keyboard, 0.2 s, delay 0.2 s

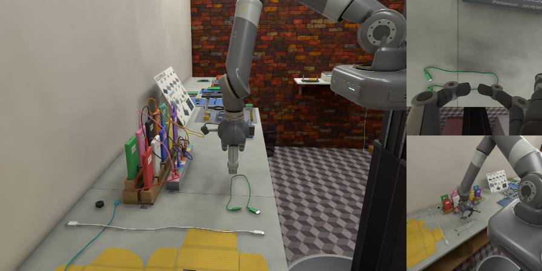R 91 463 946, 1 100 6, 9 -7 99, 13, tips 0 -19 158, 30 125 157, 0 17 160, -30 125 157. Base. Camera 1338, 0 34 94, 100 1 0

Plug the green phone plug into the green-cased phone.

> a3 f2 s38 q7 x1
